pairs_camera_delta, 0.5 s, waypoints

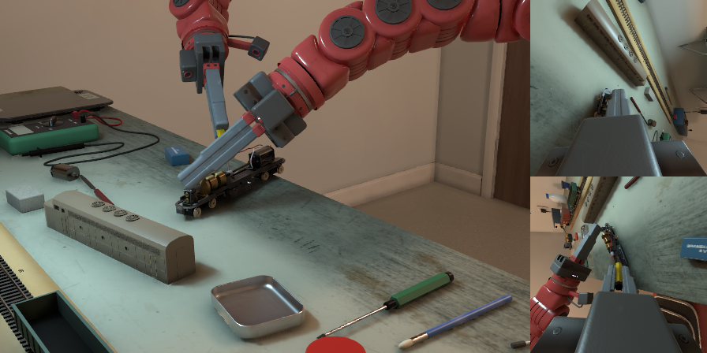R -59 -68 888, 18 80 -58, -9 60 80, 10. L -84 0 752, -76 65 -7, -64 -76 -14, 0. Camera 1140, -3 -95 -32

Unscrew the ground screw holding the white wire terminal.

R: position x=+4 y=+1 z=-2 rotation rx=-0.1 ry=+0.0 rz=+0.0 grip=-9 | L: position x=+0 y=+2 z=+0 rotation rx=+0.4 ry=+0.0 rz=-0.1
